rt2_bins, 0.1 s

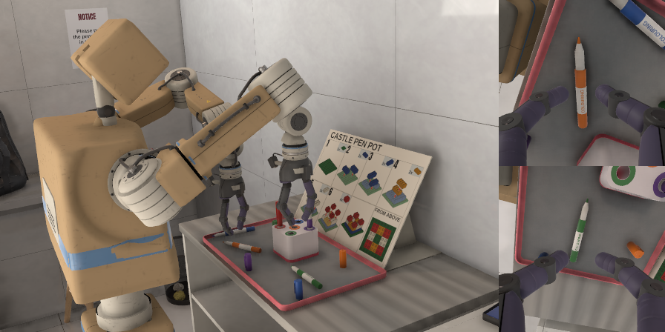R 412 -118 958, 0 0 -100, 98 22 0, 25, tips 0 -21 146, 0 21 147. L 352 124 865, 0 0 -100, 88 48 0, 25, tips 0 21 146, 0 -20 146. Base. Camera -198 -1173 1439, 41 87 -27, 89 -44 -7

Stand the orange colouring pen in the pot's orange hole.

0 128 128 128 128 128 128 204 128 128 128 128 128 128 128 128 119 128 128 128 204 128 128 128 128 128 128 128 128 128
